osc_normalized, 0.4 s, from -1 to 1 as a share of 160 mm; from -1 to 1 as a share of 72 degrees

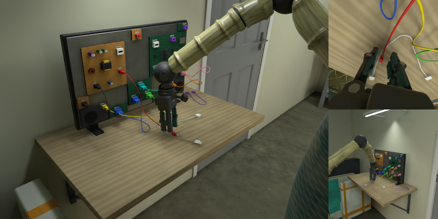R 742 -2 47, -6 -6 -100, 46 -89 3, 35. Camera 14 575 589, 71 -54 -45, -60 -80 1

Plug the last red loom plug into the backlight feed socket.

[-0.005, -0.004, -0.111, 0.000, 0.000, 0.000, 0.66]
